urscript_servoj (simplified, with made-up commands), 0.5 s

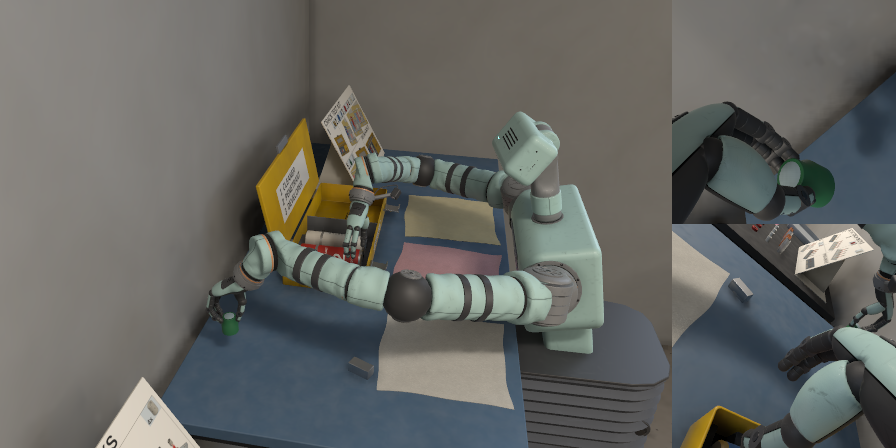R joints 86 51 -47 101 120 -81 16, 515 -24 135, -4 10 -99, 26 96 9, 58, tips 13 4 105, 17 75 105, 4 75 106. L joints 107 56 -86 55 105 -68 49, 748 287 124, 0 0 -100, -100 -8 0, 21, tips 13 -19 104, 17 -53 105, 3 -53 106. Torso joints 158. Base. Camera 353 1289 946, 14 -86 -49, -98 -17 2
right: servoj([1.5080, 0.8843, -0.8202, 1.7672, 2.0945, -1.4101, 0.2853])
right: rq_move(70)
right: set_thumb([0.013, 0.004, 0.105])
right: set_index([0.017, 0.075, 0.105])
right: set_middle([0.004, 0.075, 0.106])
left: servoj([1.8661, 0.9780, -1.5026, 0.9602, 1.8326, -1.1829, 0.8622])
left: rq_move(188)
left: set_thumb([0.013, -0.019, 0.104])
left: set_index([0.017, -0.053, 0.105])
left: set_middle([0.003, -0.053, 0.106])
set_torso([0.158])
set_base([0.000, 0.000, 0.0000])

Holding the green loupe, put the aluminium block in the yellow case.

right: servoj([1.7275, 0.6227, -1.0077, 1.7323, 1.8319, -1.3808, 0.6919])
right: rq_move(72)
right: set_index([0.017, 0.076, 0.105])
left: servoj([1.9410, 1.0861, -1.5378, 1.0793, 1.8846, -1.2421, 0.9043])
left: rq_move(234)
left: set_thumb([0.014, -0.035, 0.101])
left: set_index([0.017, -0.043, 0.102])
left: set_middle([0.003, -0.048, 0.103])
set_torso([0.157])
set_base([0.000, 0.000, 0.0005])
